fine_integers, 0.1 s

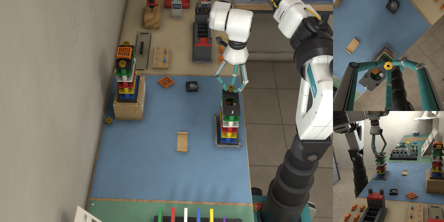R 268 -188 196, 0 0 -100, -98 -22 0, 19, tips 0 -17 199, 14 8 199, -13 9 198. Base. Camera 435 868 1283, 5 -65 -76, -100 -4 -2
26766,-18837,19616,-24497,19642,-25,1935,0,-1668,19880,1351,802,19871,-1332,855,19826,0,0,0

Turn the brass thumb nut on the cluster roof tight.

26722,-18814,19713,-22289,22117,-5,471,0,-318,19417,-289,-193,19183,135,-129,19264,0,3,-1
